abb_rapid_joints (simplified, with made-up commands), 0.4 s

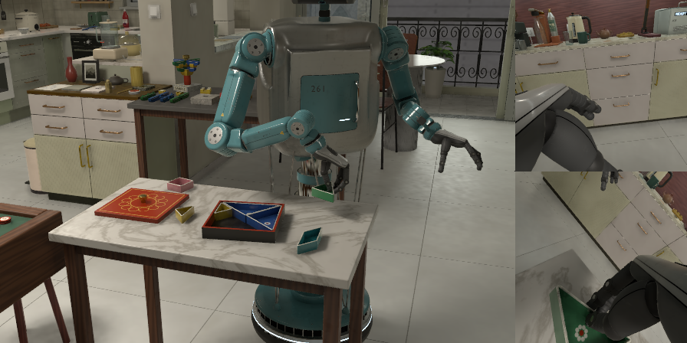R joints 21 26 -39 120 42 -78 -18, 358 -66 81, -1 -3 -100, 37 93 -3, 0, tips 15 37 124, 24 50 126, 7 52 125. L joints -30 29 -3 138 -30 -69 113, 350 359 107, 61 -10 -78, -31 -94 -13, 96, tips 15 12 123, 21 -106 124, 4 -106 125. Torso joints 325. Base. Camera 1835 -655 668, -92 22 -32, 24 97 -1
T_ROB_R: MoveAbsJ [20.6,26.2,-38.9,120.1,42.3,-78.0,-17.9], v10, fine, tool0;
T_ROB_R: g_MoveTo 0.0;
T_ROB_R: Set_thumb [15.0,37.2,123.9];
T_ROB_R: Set_index [23.6,50.4,125.7];
T_ROB_R: Set_middle [7.0,51.6,124.8];
T_ROB_L: MoveAbsJ [-29.9,29.0,-3.4,137.8,-29.6,-68.7,113.4], v10, fine, tool0;
T_ROB_L: g_MoveTo 96.0;
T_ROB_L: Set_thumb [15.2,12.0,123.1];
T_ROB_L: Set_index [21.2,-105.6,124.2];
T_ROB_L: Set_middle [4.1,-106.2,125.3];
Set_torso [324.9];
Set_base [0.0,0.0,0.0];

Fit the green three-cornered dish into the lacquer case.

T_ROB_R: MoveAbsJ [21.1,39.5,-30.1,116.1,65.1,-76.9,-39.4], v300, fine, tool0;
T_ROB_R: Set_thumb [16.0,48.7,120.7];
T_ROB_R: Set_index [22.4,45.6,123.1];
T_ROB_R: Set_middle [6.3,47.0,122.6];
